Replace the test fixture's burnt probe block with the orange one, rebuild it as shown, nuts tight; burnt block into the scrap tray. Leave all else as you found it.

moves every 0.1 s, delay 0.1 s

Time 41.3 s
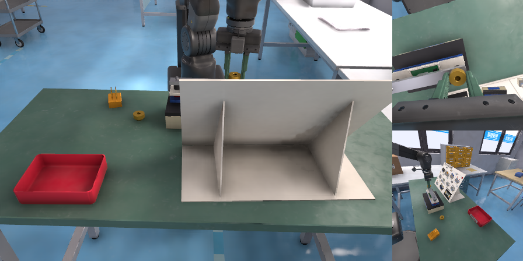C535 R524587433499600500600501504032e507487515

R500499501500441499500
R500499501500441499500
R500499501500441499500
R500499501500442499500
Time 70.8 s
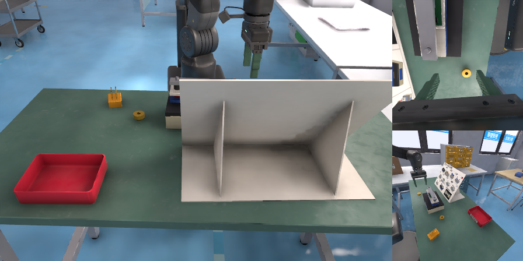C535 R533584445501600500492500600074e505485525

R452483480500505501500
R449493480500505501500
R452502482500504501500
R459507485500504501500
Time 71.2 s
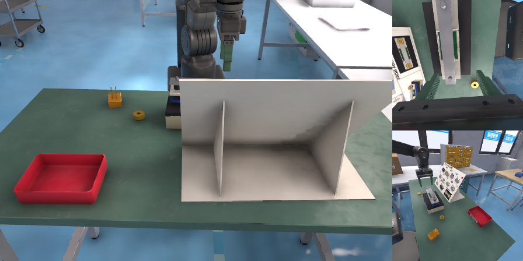C535 R512579437500600500499500600074e503486522

R471509490
R483508494500502500500
R492505497
hold
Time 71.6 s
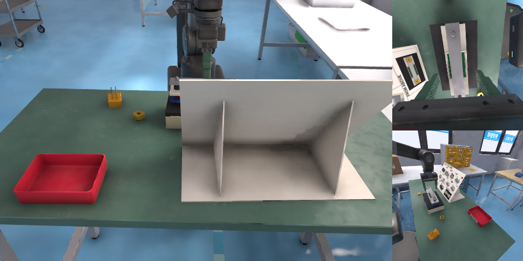C535 R503582434501600500502500600074e503486519

hold
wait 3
R501500501
hold
hold
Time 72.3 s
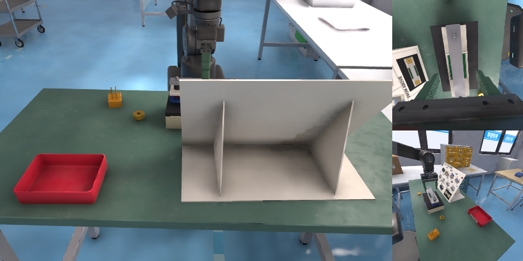C535 R504583434500600500502500600074e503486519

hold
R500506500
R500515500
R500525500
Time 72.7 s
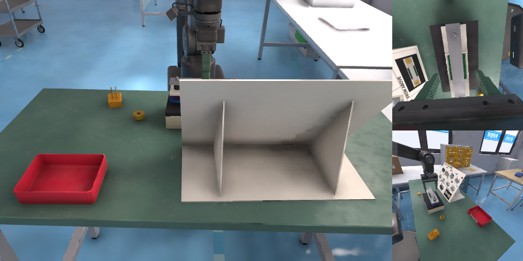C535 R504587434500600500502500600074e503486517

R500530501
R500530501
R500527501
R500522500
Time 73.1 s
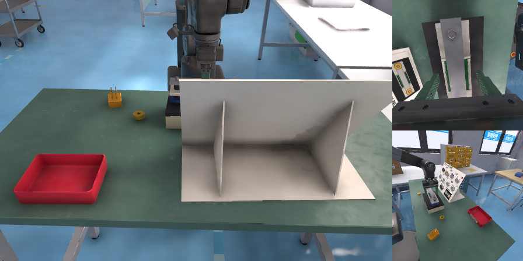C535 R504598434500600500502500600074e504487511

R499517500499500501500
R499509500
R500502501
hold
